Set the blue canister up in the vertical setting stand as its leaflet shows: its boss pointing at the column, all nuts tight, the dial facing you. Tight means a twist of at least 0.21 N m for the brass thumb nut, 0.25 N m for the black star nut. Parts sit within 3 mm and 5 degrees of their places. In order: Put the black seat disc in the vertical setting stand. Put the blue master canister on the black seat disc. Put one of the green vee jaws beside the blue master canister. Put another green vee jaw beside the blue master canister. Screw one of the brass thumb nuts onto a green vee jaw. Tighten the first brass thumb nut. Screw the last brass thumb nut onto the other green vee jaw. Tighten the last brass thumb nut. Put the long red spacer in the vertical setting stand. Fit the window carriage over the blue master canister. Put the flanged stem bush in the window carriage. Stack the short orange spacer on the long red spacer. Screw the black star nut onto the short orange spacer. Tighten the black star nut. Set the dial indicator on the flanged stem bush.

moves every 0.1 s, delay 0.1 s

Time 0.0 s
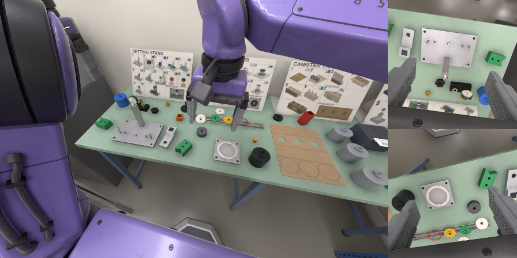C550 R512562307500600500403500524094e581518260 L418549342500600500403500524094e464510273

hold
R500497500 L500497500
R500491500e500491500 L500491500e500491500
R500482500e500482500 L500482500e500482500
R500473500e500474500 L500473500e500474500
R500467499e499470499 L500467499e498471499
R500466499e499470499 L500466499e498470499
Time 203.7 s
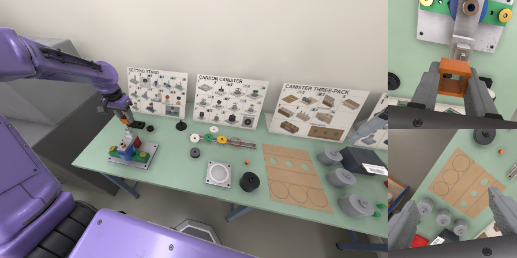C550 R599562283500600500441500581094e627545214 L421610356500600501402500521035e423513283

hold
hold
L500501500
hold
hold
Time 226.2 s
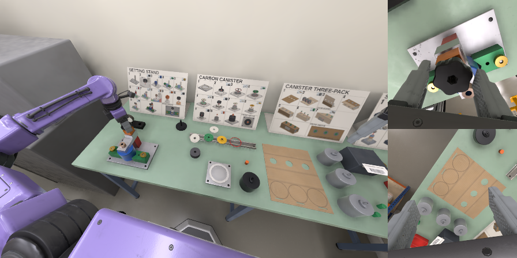C550 R599562283500600500441500581094e627545214 L418621355500600500571500429059e377568282

L500500500500437500500
L500500500500432500500
L500500500500429500500
L500499500500429500500
L500499500500429500500
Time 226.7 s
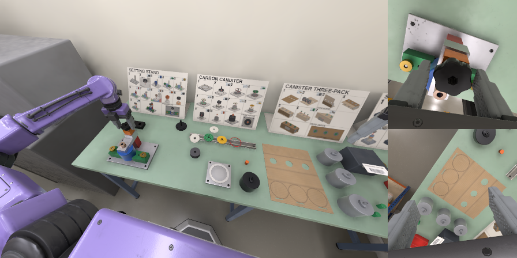C550 R599562283500600500441500581094e627545214 L418621355500600500600500503059e377568282

L500500500500429500500
L500500500500428500500
L500500500500428500500
L500500500500429500500
L500499500500429500500
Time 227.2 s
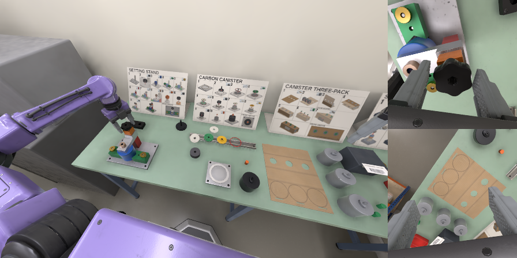C550 R599562283500600500441500581094e627545214 L418621355500600500552500586059e377567282

L500500499500429500500e500500500
L500500499500428500500
L500500500500428500500
L500500500500429500500
L500500500500429499500
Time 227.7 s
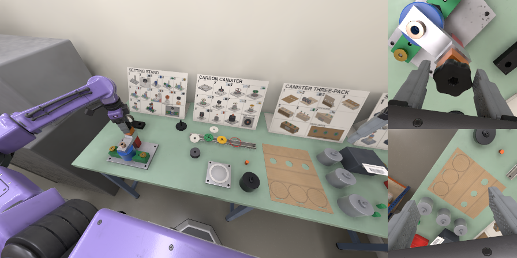C550 R599562283500600500441500581094e627545214 L418621355500600501457499590059e377566282

L500500500500429499500
L500500500500428499500
L500500500500428500500e500497499
L500499500500429500500
L500500500500429500500
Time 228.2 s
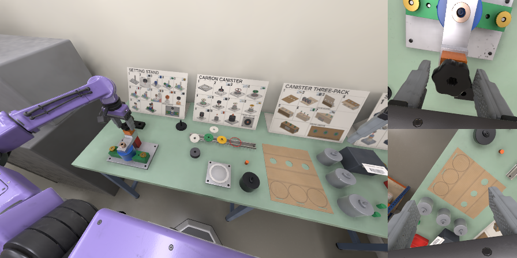C550 R599562283500600500441500581094e627545214 L418621355500600501403500523059e377564281

L500500500500429500500
L500500500500429499500
L500499500500433499500e501494499
L500499500500442499500
L500500500500457500500
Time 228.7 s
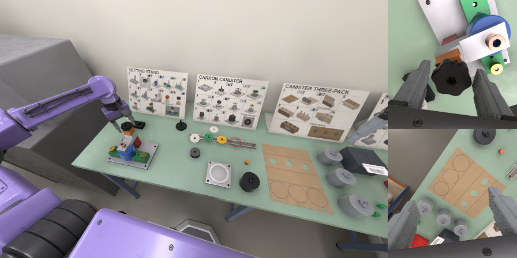C550 R599562283500600500441500581094e627545214 L418621355500600500427500431059e378561281

L500500500500474500500
hold
hold
hold
hold
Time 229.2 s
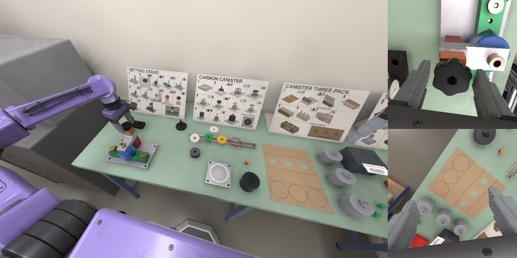C550 R599562283500600500441500581094e627545214 L418620355500600500468500405059e378560281

L500500500500500500480
hold
hold
hold
L500500499500503500500
L500500499500514500500
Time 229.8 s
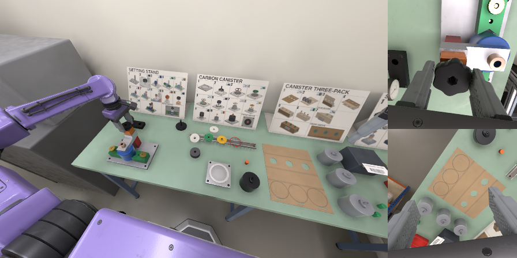C550 R599562283500600500441500581094e627545214 L418620355500600500468500405049e378559281

L500500499500528500500
L500500499500545500500
L500500499500558500500e498508500
L500500499500566501500
L499500499500569501500
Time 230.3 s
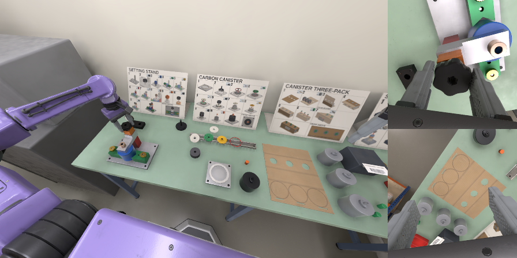C550 R599562283500600500441500581094e627545214 L418620355500600500432500427049e378561281

L499500499500571501500
L499500499500571501500
L499500499500571501500
L499500499500571501500e499508501
L499500499500572501500
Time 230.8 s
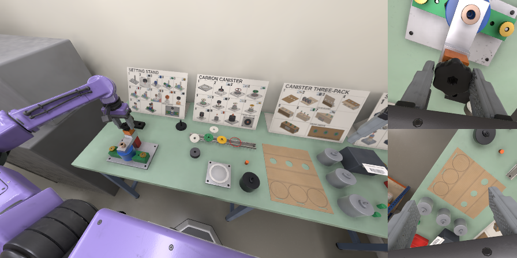C550 R599562283500600500441500581094e627545214 L418621355500600500401500515049e377563281

L499500499500572501500
L499499499501572501500
L499499499501571500500
L499499499501571500500
L499499499501571500500
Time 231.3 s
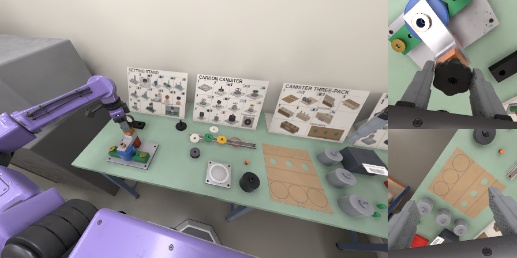C550 R599562283500600500441500581094e627545214 L418621355500600500458500591049e377566281

L499499499501572500500
L499499499501572500500
L499499499501572500500
L499499499501571500500
L499499499501571500500
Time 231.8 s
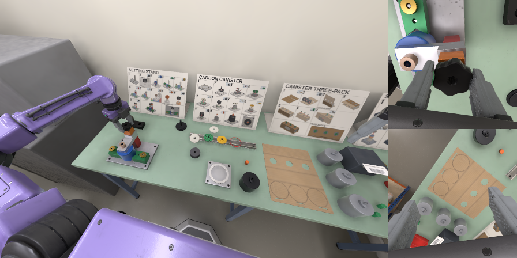C550 R599562283500600500441500581094e627545214 L418621355500600500553500585049e377566282

L499499499501571500500
L499499499500572500500
L499499499500572500500
L499499499500572500500
L499499499500570500500
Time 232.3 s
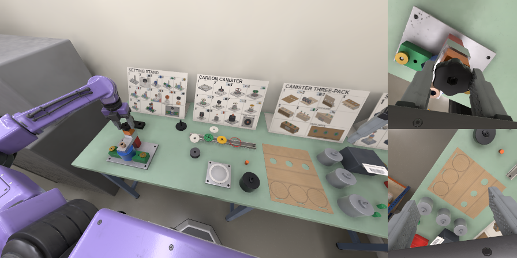C550 R599562283500600500441500581094e627545214 L418621355500600500600500502049e377567282

L499499499500562500500
L499499499500552500500
L499499499500534500500
hold
L499499499500507500500
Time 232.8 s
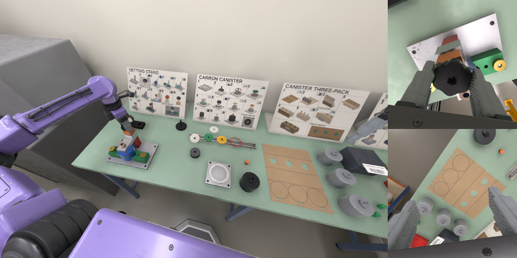C550 R599562283500600500441500581094e627545214 L418621355500600500570500429049e377568282

hold
hold
hold
L499499499500500500510
hold
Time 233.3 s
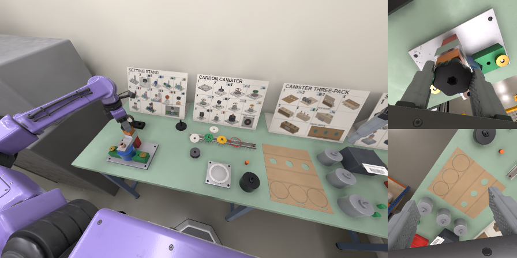C550 R599562283500600500441500581094e627545214 L418621355500600500565500424049e377568282

hold
hold
L501500500500492500500
L501500500500480500500
L501499500500463500500
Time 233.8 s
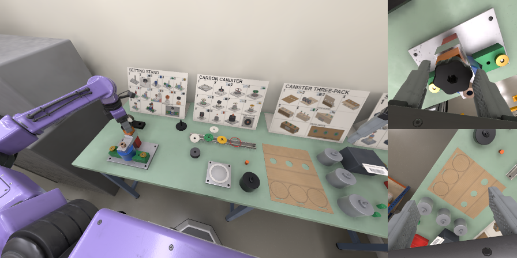C550 R599562283500600500441500581094e627545214 L418621355500600500568500427059e377568282

L500499500500448500500e500502501
L500500500500437500500
L499500500500432500500
L500500500500430500500
L500500500500429500500
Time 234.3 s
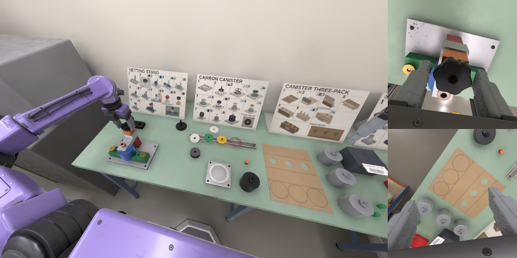C550 R599562283500600500441500581094e627545214 L418621355500600500600500494059e377568282

L500500500500429500500
L500500500500428500500
L500500500500428500500
L500499500500428500500
L500500500500429500500
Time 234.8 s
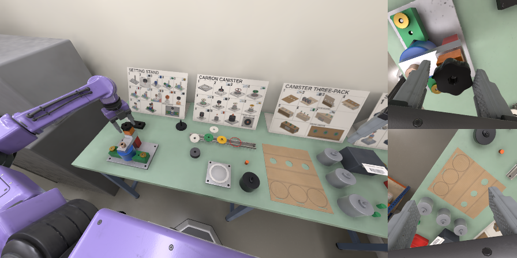C550 R599562283500600500441500581094e627545214 L418621355500600500560500580059e377567282

L500500500500429500500
L500500500500429500500
L500500500500429500500
L500500500500429500500e500500500
L500500500500429500500
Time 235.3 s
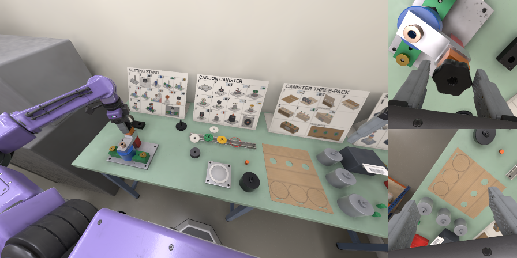C550 R599562283500600500441500581094e627545214 L418621355500600500475500597059e377565282

L500500499500428500500
L500499500500428500500
L500499500500428500500
L500500500500429500500
L500500500500429500500
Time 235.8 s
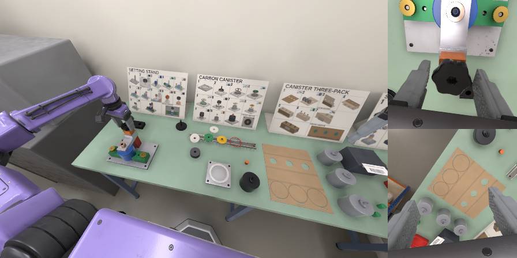C550 R599562283500600500441500581094e627545214 L418621355500600500403500523059e377564282

L500500500500429500500
L500500500500429499500e500497499
L500500499501429500500
L500500499501433500500
L500500500500441500500
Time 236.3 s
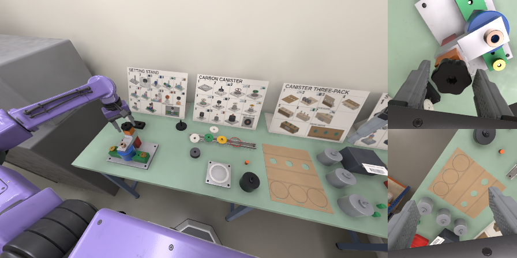C550 R599562283500600500441500581094e627545214 L418621355500600500427500431059e378562281

L500499500500456499500
hold
L500500500500489500500
hold
L500500500500499500500
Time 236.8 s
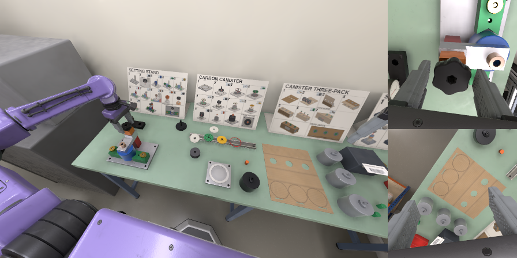C550 R599562283500600500441500581094e627545214 L418621355500600500467500406059e378560281

hold
hold
L500500500500500500480
hold
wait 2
L500500499500502500500
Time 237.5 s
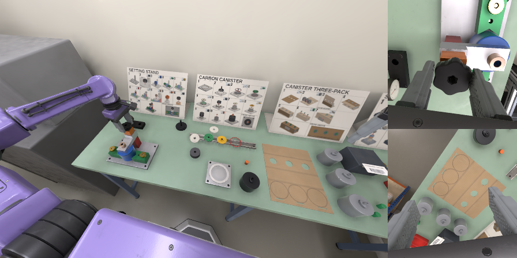C550 R599562283500600500441500581094e627545214 L418621355500600500468500405049e378560281

L500500499500513500500
L500500499500528500500
L500500499500545501500
L500500499500558501500e498509500
L500500499500566501500
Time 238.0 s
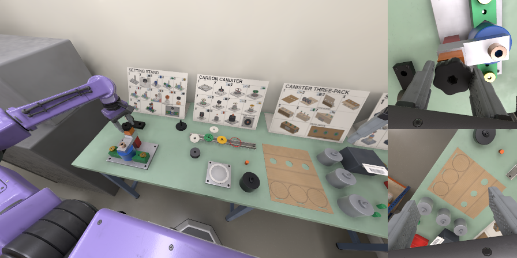C550 R599562283500600500441500581094e627545214 L418621355500600500439500421049e378561281

L500500499500570501500
L500500499500571501500
L499500499500572501500
L499500499500572501500
L499500499500572501500
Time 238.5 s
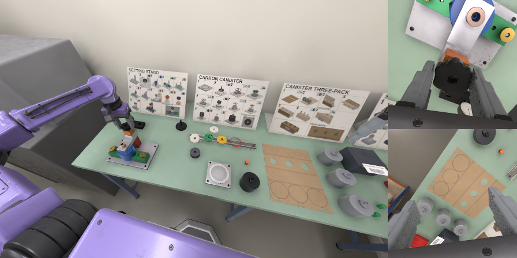C550 R599562283500600500441500581094e627545214 L418621355500600500400500505049e377563281

L499500499501572501500
L499500499501572501500
L499500499501572501500
L499500499501572501500
L499500499501572500500
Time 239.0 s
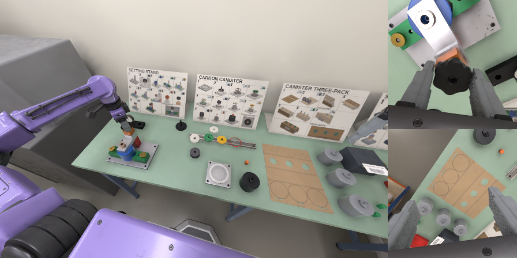C550 R599562283500600500441500581094e627545214 L418621355500600500449500586049e377565282

L499500499501572500500
L499499499501571500500e499507500
L499499499501571500500
L499499499501571500500
L499499499501572500500
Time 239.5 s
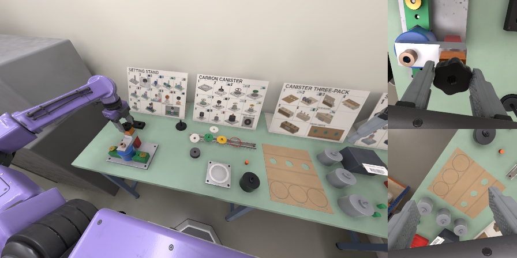C550 R599562283500600500441500581094e627545214 L418621355500600500544501590049e377566282

L499499499501572500500
L499499499501572500500
L499499499501572500500
L499499499500572500500
L499499499500572500500
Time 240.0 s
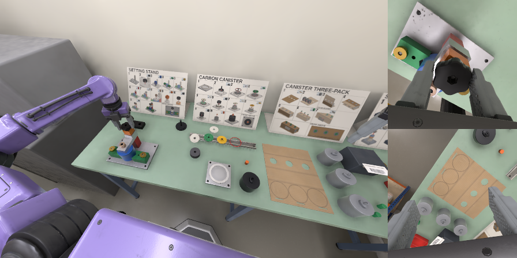C550 R599562283500600500441500581094e627545214 L418621355499600500599501512049e377567282

L499499499500570500500
L499499499500563500500
L499499499500552500500
L500499499500535500500
hold
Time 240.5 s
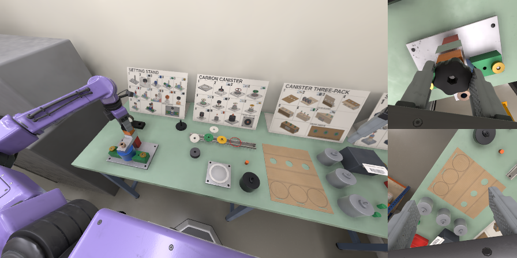C550 R599562283500600500441500581094e627545214 L418621355500600500573501432049e377568282

hold
hold
hold
hold
L500499499500500500510
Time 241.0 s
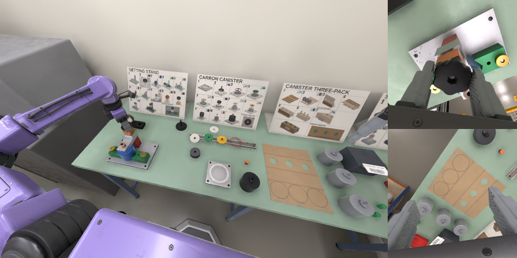C550 R599562283500600500441500581094e627545214 L418621355500600500565501424049e377568282

hold
hold
hold
L499500501500493500500
L499500500500480500500
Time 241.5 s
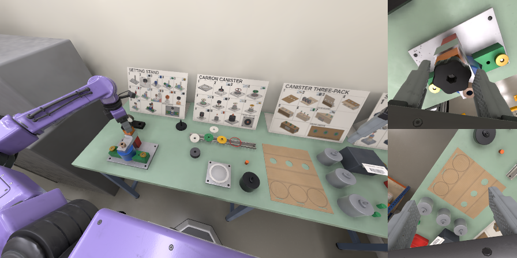C550 R599562283500600500441500581094e627545214 L418621355500600500566501425059e377568282

L500500500500464500500
L500499500500448500500
L500499500500437500500
L500500500500432500500e500502501
L500500500500429500500
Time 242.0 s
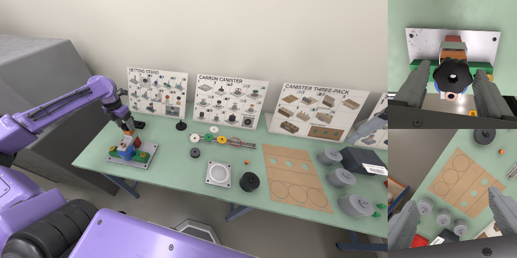C550 R599562283500600500441500581094e627545214 L418620355500600500597500474059e377567282

L500501500500429500500
L500500500501428500500
L500500500501429500500
L500499500500429500500
L500500500500429499500
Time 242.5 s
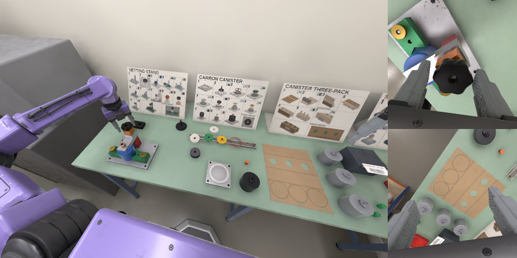C550 R599562283500600500441500581094e627545214 L418621355500600500581500559059e377568282

L500499500500428499500
L500500500500428500500
L500500500500429500500
L500500500500429500500
L500500499500429500500
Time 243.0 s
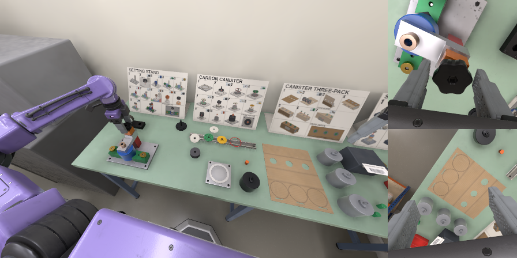C550 R599562283500600500441500581094e627545214 L418621355500600500485500599059e377566282

L500500499500428500500
L500500500500428500500
L500500500500429499500e500497499
L500499500500429499500
L500500500500429499500
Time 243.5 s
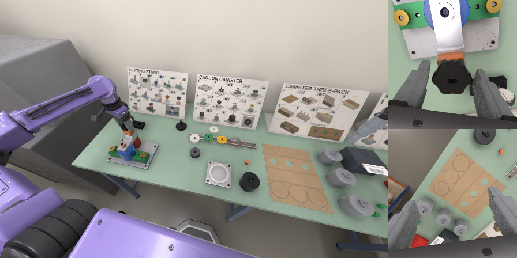C550 R599562283500600500441500581094e627545214 L418621355500600500409500542059e377564282

L500500500500429500500e501497501
L500500500500428500500
L500500500500428500500
L500499500500428500500
L500500499500434500500
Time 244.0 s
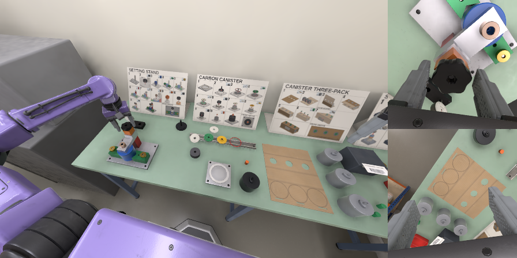C550 R599562283500600500441500581094e627545214 L418621355500600500416500446059e377563281

L500499500500442500500e501496500
L500500500500457499500
L500500500500474499500
hold
hold
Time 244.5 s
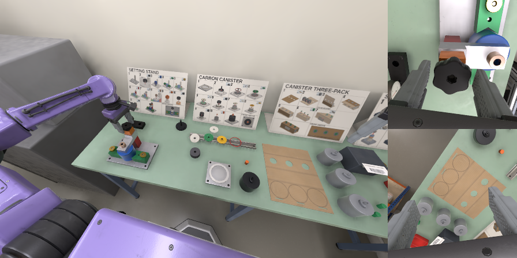C550 R599562283500600500441500581094e627545214 L418620355500600500466500406059e378561281

hold
hold
L500500500500500500480
hold
hold
hold
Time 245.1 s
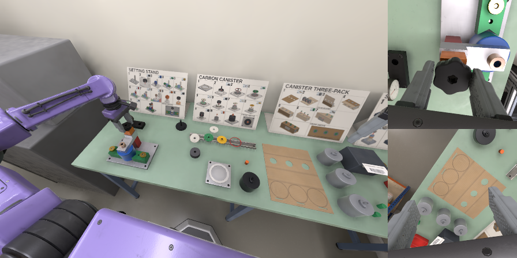C550 R599562283500600500441500581094e627545214 L418620355500600500468500405049e378561281

L500500499500503501500
L500500499500513501500
L500500499500527501500
L500500499500543501500
L500500499500556501500
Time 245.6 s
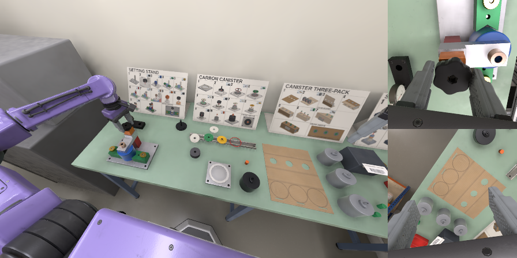C550 R599562283500600500441500581094e627545214 L418620355500600500452500412049e378561281

L500500499500564501500
L500500499500567501500
L500500499500568501500
L499500499500569501500
L499500499500569501500
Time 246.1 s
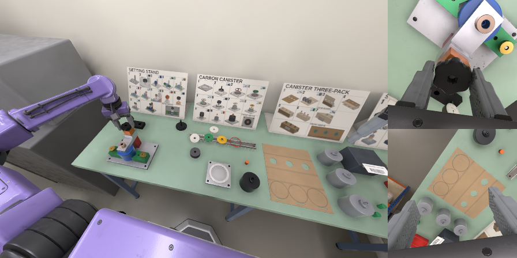C550 R599562283500600500441500581094e627545214 L418621355500600500402500481049e378563281

L499500499501569501500
L499500499501569501500
L499499499501569501500
L499499499501569501500
L499499499501569501500e499506500
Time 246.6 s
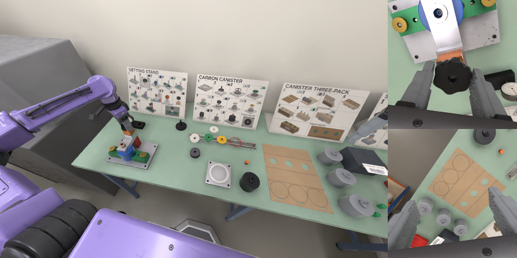C550 R599562283500600500441500581094e627545214 L418621355500600500421500562049e377564281

L499499499501570500500
L499499499501570500500
L499499499501569500500
L499499499501569500500
L499499499501569500500
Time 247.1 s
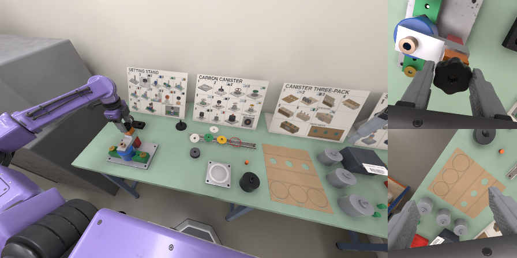C550 R599562283500600500441500581094e627545214 L418621355500600500514500599049e377566282

L499499499501569500500
L499499499501569500500
L499499499501568500500
L499499499501561500500
L499499499501551500500
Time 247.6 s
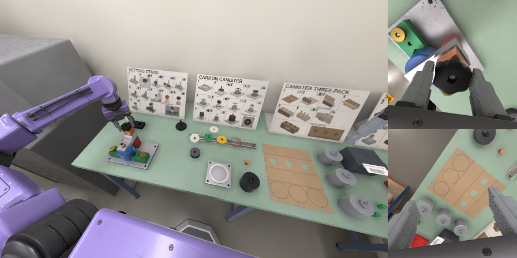C550 R599562283500600500441500581094e627545214 L418621355500600500589501546049e377567282

L499499499501533500500
L499499499500518500500
hold
hold
hold
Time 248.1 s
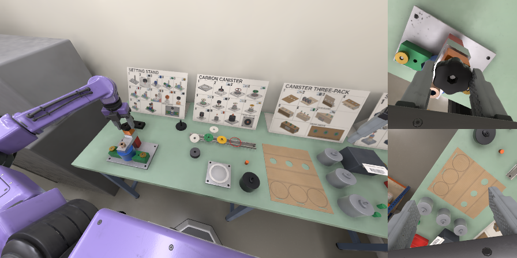C550 R599562283500600500441500581094e627545214 L418621355499600500599501512049e377567282

hold
L499499499500502500527
hold
hold
hold
